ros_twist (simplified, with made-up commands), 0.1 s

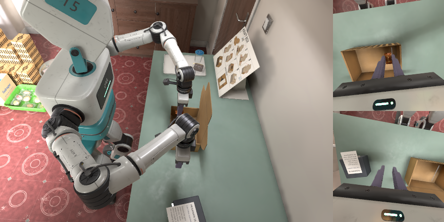R 482 -241 163, 0 0 -100, -3 100 0, 30. L 480 68 103, -1 0 -100, -4 100 0, 23. Base. Camera 418 -590 927, -1 62 -78, 100 8 5

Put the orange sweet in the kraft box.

right_twist: {linear: {x: 0.000, y: 0.000, z: 0.000}, angular: {x: 0.00, y: 0.00, z: 0.00}}
right_gripper: {position: 0.030}
left_twist: {linear: {x: 0.011, y: -0.045, z: -0.227}, angular: {x: 0.00, y: 0.00, z: 0.00}}
left_gripper: {position: 0.020}
cmd_vel: {linear: {x: 0.000, y: 0.000}, angular: {z: 0.00}}
